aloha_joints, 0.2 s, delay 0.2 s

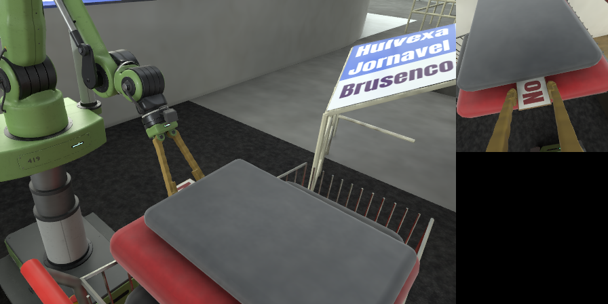R joints -8 17 146 -6 54 -170, 695 70 917, 58 0 -82, 0 -100 0, 68. Torso joints 210. Camera 1180 -365 1394, -56 66 -51, 74 67 5
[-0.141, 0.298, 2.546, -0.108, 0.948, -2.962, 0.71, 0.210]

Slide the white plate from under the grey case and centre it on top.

[-0.143, 0.269, 2.510, -0.100, 1.008, -2.966, 0.62, 0.210]
